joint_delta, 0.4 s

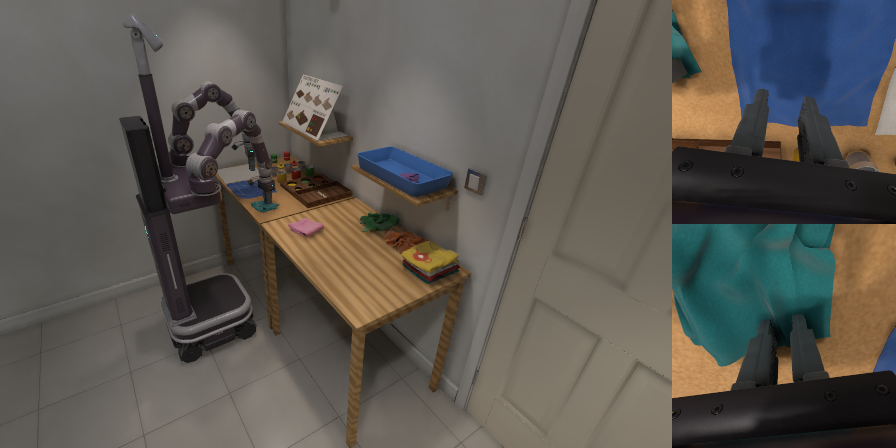R joints -25 46 20 95 0 18 14, 417 -19 15, 1 0 -100, -21 98 0, 18. L joints 1 14 35 97 7 34 -19, 417 178 143, -2 -7 -100, 21 97 -7, 31. Torso joints 681. Base. Camera -290 -1768 951, 48 72 -50, 84 -54 2

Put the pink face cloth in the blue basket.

R497506499495509503494496 L500500500500500501500500 B500500500
